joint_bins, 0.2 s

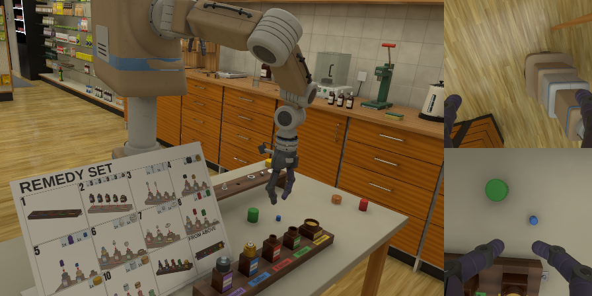R joints 82 74 -123 104 -52 -11 99, 259 -476 90, -1 0 -100, 95 30 -1, 31, tips 0 -24 145, 0 24 146. L joints -26 147 34 115 -59 40 -113, 345 323 418, 0 0 -100, 0 -100 0, 126, tips 0 75 146, 0 -74 147. Torso joints 688. Base. Camera -343 -1199 547, 46 82 -33, 88 -47 6

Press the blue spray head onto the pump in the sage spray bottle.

119 104 120 110 144 130 84 62 128 128 128 128 128 128 130 128 128 128 127 130 127 255 128 128 128 128 128 128 126 128 128 128
